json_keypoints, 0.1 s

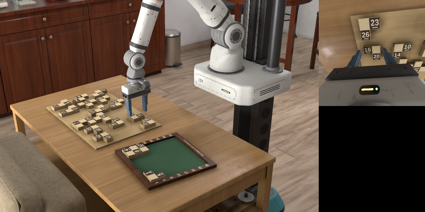R 500 -66 50, -1 1 -100, 100 -1 -1, 64. Base. Camera 1389 1277 835, -54 -72 -43, -80 60 -2
{"arm": {"points": [500.6, -66.6, 169.5, 457.7, -65.4, 49.8, 542.1, -66.3, 49.3]}, "base": [0.0, 0.0, 0.000]}

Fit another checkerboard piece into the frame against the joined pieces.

{"arm": {"points": [500.7, -66.6, 167.9, 457.7, -65.6, 48.2, 542.0, -66.5, 47.6]}, "base": [0.2, 0.0, 0.000]}
